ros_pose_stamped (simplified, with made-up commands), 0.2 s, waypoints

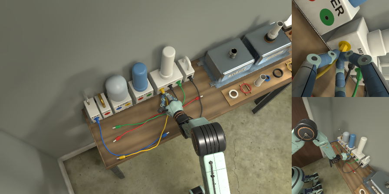R 615 -109 62, 91 0 -40, 20 -87 45, 0, tips 0 -8 147, 1 2 143, -9 4 146. Base. Camera 173 210 1414, 33 -16 -93, -44 -90 -1
pose: {position: {x: 0.6151, y: -0.1086, z: 0.0620}, orientation: {x: 0.810, y: 0.213, z: 0.527, w: 0.142}}
gripper: {position: 0.0000}
thumb: {thumb_x: 0.0000, thumb_y: -0.0085, thumb_z: 0.1471}
index: {index_x: 0.0012, index_y: 0.0017, index_z: 0.1427}
middle: {middle_x: -0.0091, middle_y: 0.0045, middle_z: 0.1463}
base: {forward: 0.0000, left: 0.0000, turn_left: 0.000}

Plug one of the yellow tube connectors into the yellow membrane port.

pose: {position: {x: 0.6151, y: -0.1077, z: 0.0612}, orientation: {x: 0.810, y: 0.213, z: 0.528, w: 0.141}}
thumb: {thumb_x: 0.0000, thumb_y: -0.0115, thumb_z: 0.1451}
index: {index_x: 0.0093, index_y: 0.0057, index_z: 0.1447}
middle: {middle_x: -0.0091, middle_y: 0.0055, middle_z: 0.1443}
